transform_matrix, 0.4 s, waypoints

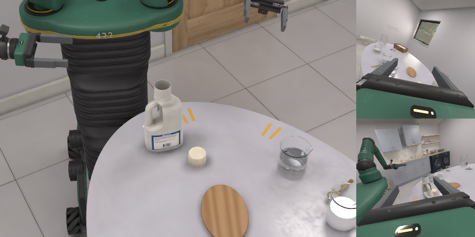R 372 -101 347, 10 99 -8, 99 -10 2, 110. L 291 532 343, 96 -25 -7, -24 -95 20, 110. Base. Camera 1793 56 1373, -72 9 -68, 13 99 0
right matrix: -0.008 0.995 0.100 0.372 0.084 -0.099 0.992 -0.101 0.996 0.017 -0.082 0.347; gripper: 0.110
left matrix: 0.117 -0.236 0.965 0.291 0.175 -0.951 -0.254 0.532 0.977 0.199 -0.070 0.343; gripper: 0.110
base: 0.000 0.000 0.000

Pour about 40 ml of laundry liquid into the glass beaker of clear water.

right matrix: -0.011 0.995 0.102 0.370 0.072 -0.101 0.992 -0.114 0.997 0.018 -0.070 0.346
left matrix: 0.115 -0.235 0.965 0.289 0.163 -0.954 -0.252 0.520 0.980 0.186 -0.072 0.350
base: 0.000 -0.003 0.000
